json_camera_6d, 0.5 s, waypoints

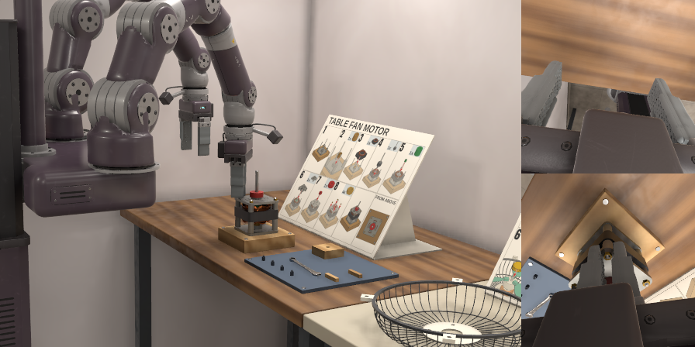R -51 41 1866, -2 98 18, 15 -18 97, 13. L -168 -65 2082, -1 98 18, 49 17 -86, 94. Base. Camera 493, 2 -98 -18
{"right": {"position": [-0.051, 0.041, 1.866], "rotation": [-0.988, -0.043, 0.149, 0.154, -0.178, 0.972], "gripper": 0.013}, "left": {"position": [-0.168, -0.065, 2.082], "rotation": [0.873, -0.077, 0.482, 0.488, 0.167, -0.857], "gripper": 0.094}, "base": [0.000, 0.000, 0.000]}

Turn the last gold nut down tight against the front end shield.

{"right": {"position": [-0.051, 0.040, 1.866], "rotation": [-0.962, -0.066, 0.263, 0.271, -0.176, 0.946], "gripper": 0.000}, "left": {"position": [-0.167, -0.065, 2.082], "rotation": [0.873, -0.073, 0.483, 0.488, 0.171, -0.856], "gripper": 0.094}, "base": [0.000, 0.000, 0.000]}
